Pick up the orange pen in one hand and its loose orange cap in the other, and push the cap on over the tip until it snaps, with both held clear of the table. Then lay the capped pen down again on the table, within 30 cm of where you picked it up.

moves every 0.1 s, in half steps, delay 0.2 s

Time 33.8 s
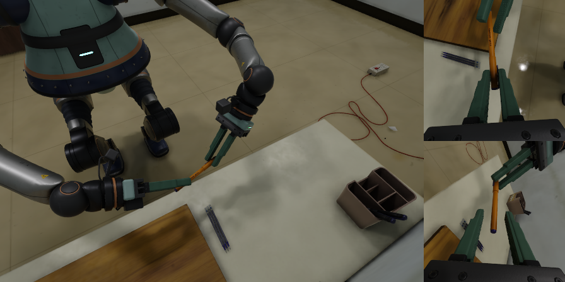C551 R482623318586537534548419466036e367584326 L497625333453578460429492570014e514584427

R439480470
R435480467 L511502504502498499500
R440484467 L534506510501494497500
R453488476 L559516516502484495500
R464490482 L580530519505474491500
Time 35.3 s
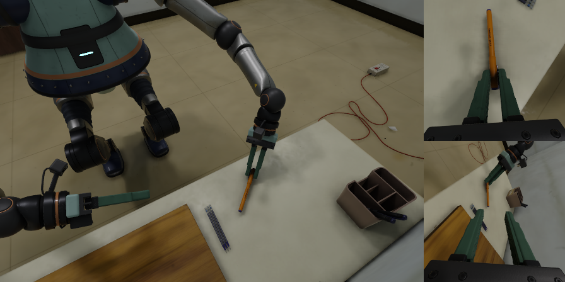C551 R461617307586537534548419466036e349581322 L527654339480585452407499537014e513588433

hold
L500500500
L500504500
L499508498
L499510498
L500510500
L501510502
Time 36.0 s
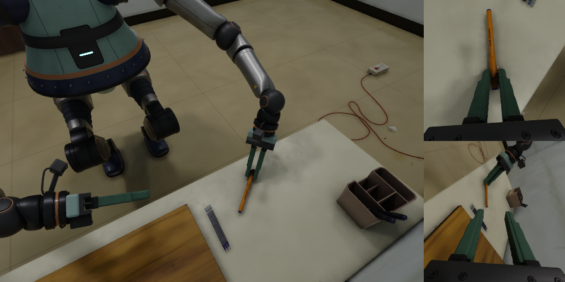C551 R461617307586537534548419466036e349581322 L527655339480585452407499537014e512589432

L500508500
L500500500
hold
hold
hold
hold
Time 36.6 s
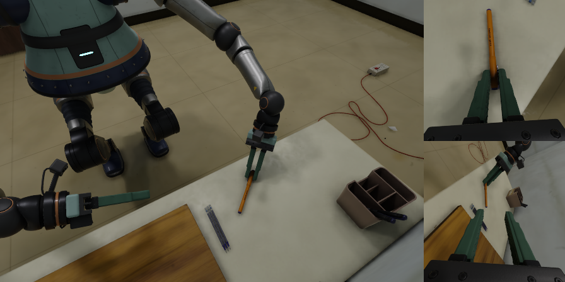C551 R461617307586537534548419466036e349581322 L527656339480585452407499537014e512589432

hold
hold
L500500500500500500516
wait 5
L501486502
L503472505
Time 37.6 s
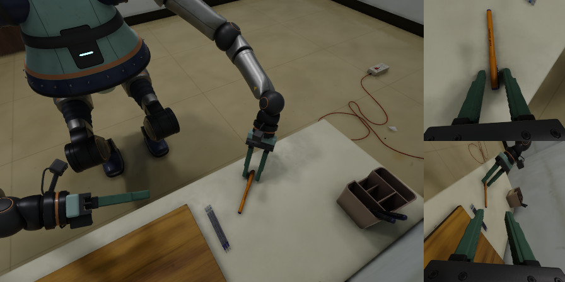C551 R461617307586537534548419466036e349581322 L527656339480585452407499537030e512589432

L504456509
L504444513
L507430519
L509426518
L507440514
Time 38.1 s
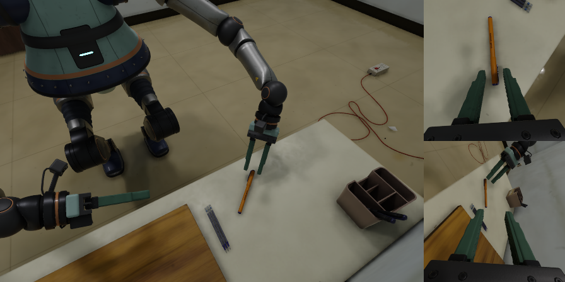C551 R461617307586537534548419466036e349581322 L528647341480585452407500537030e515586436

L505460511
L501482506
L500494500
L500500500
hold
